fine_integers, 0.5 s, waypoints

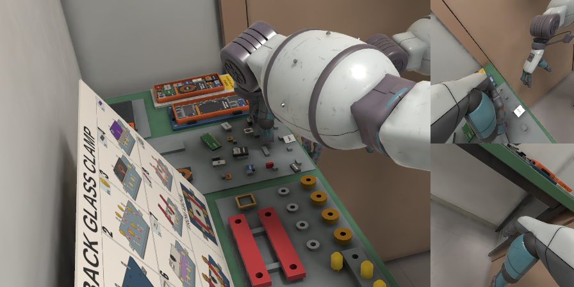R 351 -147 676, -9 -2 -100, 99 3 -9, 119, tips 21 -14 152, 30 130 154, 6 130 154. L 540 31 861, 0 0 -100, -5 100 0, 0, tips 24 -44 133, 27 -70 136, 9 -54 84. Base. Camera 585 902 1407, 6 -84 -54, -99 1 -11
35112,-14682,67639,-21432,-22184,1215,11900,2131,-1365,15189,2993,12964,15358,576,13030,15450,54042,3100,86102,-812,31396,-57,0,2440,-4382,13310,2707,-7045,13553,875,-5418,8406,0,0,0

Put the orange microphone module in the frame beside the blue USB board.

35123,-14717,67695,-21573,-22145,1038,11900,2125,-1353,15192,2996,12954,15362,572,13023,15453,57274,-4146,91868,-2934,31251,49,0,2501,-4693,13146,2802,-6759,13371,872,-5416,8353,-15,15,1
